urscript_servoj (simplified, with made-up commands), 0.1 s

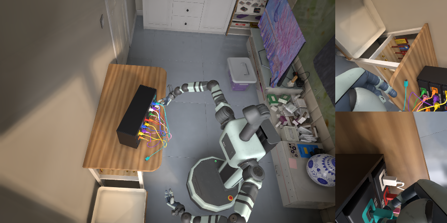R joints 115 105 44 81 19 -23 79, 439 -604 110, 100 7 0, -1 16 -99, 2, tips 10 28 104, 13 48 106, 6 37 53, -8 36 48. L joints 100 49 40 86 -22 -34 54, 557 135 187, -1 -98 18, -50 16 85, 15, tips 12 -20 105, 13 -59 106, 6 -37 62, -8 -34 55. Torso joints 714. Base. Camera 734 459 1658, -19 -52 -83, -96 26 5
right: servoj([1.9985, 1.8245, 0.7651, 1.4217, 0.3250, -0.4073, 1.3761])
right: rq_move(249)
right: set_thumb([0.010, 0.028, 0.104])
right: set_index([0.013, 0.048, 0.106])
right: set_middle([0.006, 0.037, 0.053])
right: set_ring([-0.008, 0.036, 0.048])
left: servoj([1.7459, 0.8490, 0.6975, 1.5061, -0.3796, -0.5998, 0.9459])
left: rq_move(207)
left: set_thumb([0.012, -0.020, 0.105])
left: set_index([0.013, -0.059, 0.106])
left: set_middle([0.006, -0.037, 0.062])
left: set_ring([-0.008, -0.034, 0.055])
set_torso([0.714])
set_base([0.000, 0.000, 0.0000])

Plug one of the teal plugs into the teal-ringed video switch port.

right: servoj([1.9975, 1.8271, 0.7667, 1.4267, 0.3256, -0.4043, 1.3755])
right: rq_move(253)
right: set_thumb([0.013, 0.041, 0.100])
right: set_index([0.015, 0.035, 0.101])
right: set_middle([0.005, 0.037, 0.053])
left: rq_move(206)
left: set_middle([0.006, -0.037, 0.063])
left: set_ring([-0.008, -0.034, 0.056])
set_base([0.000, 0.000, -0.0002])
